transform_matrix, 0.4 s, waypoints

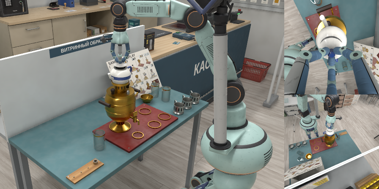R 459 236 393, -1 0 -100, 68 -73 -1, 12, tips 0 -14 146, 12 6 146, -13 8 146. Base. Camera -483 1224 879, 56 -70 -44, -77 -64 3
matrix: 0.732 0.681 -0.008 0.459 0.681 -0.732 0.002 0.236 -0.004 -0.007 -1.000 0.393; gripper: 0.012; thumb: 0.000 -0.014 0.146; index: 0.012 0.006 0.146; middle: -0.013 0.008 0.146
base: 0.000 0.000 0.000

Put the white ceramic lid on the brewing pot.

matrix: 0.732 0.681 -0.007 0.459 0.681 -0.732 0.002 0.236 -0.003 -0.006 -1.000 0.381; gripper: 0.000; thumb: 0.000 -0.006 0.142; index: 0.002 0.000 0.141; middle: -0.003 0.002 0.141
